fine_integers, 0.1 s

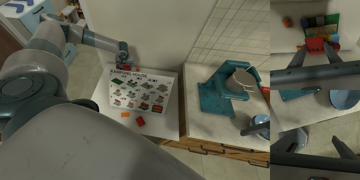R 443 -359 311, 0 0 -100, 0 -100 0, 128. L 610 464 104, 25 14 -96, -50 86 -1, 63. Base. Head 34 58. Camera 112 39 801, 43 30 -85, 56 -83 0
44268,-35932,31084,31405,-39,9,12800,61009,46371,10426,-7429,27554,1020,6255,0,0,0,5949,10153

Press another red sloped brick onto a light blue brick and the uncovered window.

44303,-35923,31077,31415,-40,6,12800,61199,46441,9612,-7454,27541,1025,5261,12,4,4,5955,10153
